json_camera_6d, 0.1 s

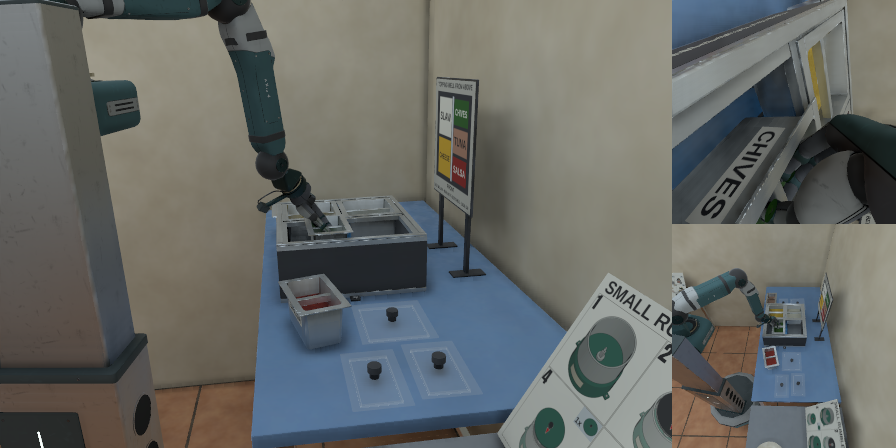R -25 14 1297, 64 76 10, 0 -13 99, 6, tips 14 35 124, 24 55 125, 6 57 125. Base. Camera 1326, -4 -95 -30
{"arm": {"position": [-0.025, 0.014, 1.297], "rotation": [-0.766, 0.637, 0.082, 0.001, -0.126, 0.992], "gripper": 0.006, "thumb": [0.014, 0.035, 0.124], "index": [0.024, 0.055, 0.125], "middle": [0.006, 0.057, 0.125]}, "base": [0.000, 0.000, 0.000]}

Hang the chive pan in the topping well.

{"arm": {"position": [-0.025, 0.020, 1.298], "rotation": [-0.773, 0.627, 0.096, 0.011, -0.138, 0.990], "gripper": 0.000, "thumb": [0.016, 0.057, 0.115], "index": [0.021, 0.042, 0.119], "middle": [0.005, 0.045, 0.120]}, "base": [0.000, 0.000, 0.000]}
